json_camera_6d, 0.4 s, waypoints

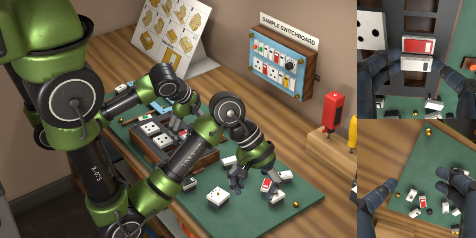R 183 173 1176, 6 81 59, -91 -21 37, 56, tips 0 -37 146, 12 36 147, -12 36 147. L 28 48 1508, 3 81 59, 84 -34 42, 42, tips 0 30 145, 12 -29 147, -12 -29 147. Base. Camera 1006, -6 -81 -59
{"right": {"position": [0.183, 0.173, 1.176], "rotation": [-0.420, 0.554, -0.719, -0.906, -0.206, 0.370], "gripper": 0.056, "thumb": [0.000, -0.037, 0.146], "index": [0.012, 0.036, 0.147], "middle": [-0.012, 0.036, 0.147]}, "left": {"position": [0.028, 0.048, 1.508], "rotation": [-0.535, -0.485, 0.691, 0.844, -0.339, 0.415], "gripper": 0.042, "thumb": [0.000, 0.030, 0.145], "index": [0.012, -0.029, 0.147], "middle": [-0.012, -0.029, 0.147]}, "base": [0.000, 0.000, 0.000]}

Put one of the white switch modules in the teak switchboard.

{"right": {"position": [0.183, 0.173, 1.176], "rotation": [-0.421, 0.554, -0.718, -0.905, -0.208, 0.371], "gripper": 0.057, "thumb": [0.000, -0.037, 0.145], "index": [0.012, 0.036, 0.147], "middle": [-0.012, 0.036, 0.147]}, "left": {"position": [0.023, 0.035, 1.494], "rotation": [-0.536, -0.485, 0.691, 0.844, -0.339, 0.416], "gripper": 0.056, "thumb": [0.000, 0.037, 0.146], "index": [0.012, -0.036, 0.147], "middle": [-0.012, -0.036, 0.147]}, "base": [0.000, 0.000, 0.000]}
